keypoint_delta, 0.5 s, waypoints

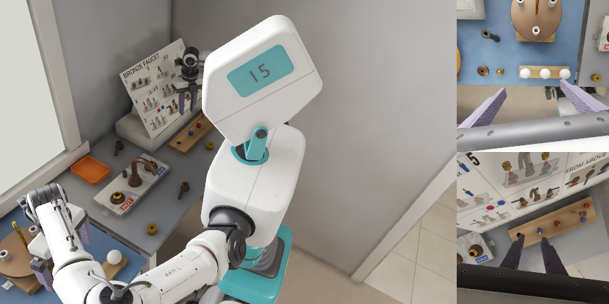R -49 922 1193, 0 100 0, 86 1 50, 40. L -283 856 426, 0 100 0, 33 0 95, 128. Base. Camera 1087, 10 69 72, 99 -14 0

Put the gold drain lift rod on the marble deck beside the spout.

R574540634494501515506500488 L500500500500501500500501500 B500500500
